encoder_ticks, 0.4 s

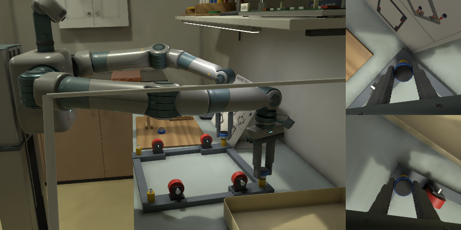R joints 89 29 -95 46 -87 85 -97, 797 -355 75, 0 -1 -100, -92 -40 1, 40. L joints 96 3 -114 51 -70 75 100, 763 24 74, 0 0 -100, 83 -56 0, 40. Torso joints 661. Base. Camera 401 -1333 594, 10 95 -29, 99 -11 -3
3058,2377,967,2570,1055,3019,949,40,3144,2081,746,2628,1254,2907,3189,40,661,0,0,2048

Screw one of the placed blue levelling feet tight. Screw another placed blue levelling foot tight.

3059,2380,967,2576,1057,3015,1570,30,3125,2087,796,2628,1208,2934,2574,30,661,0,0,2048
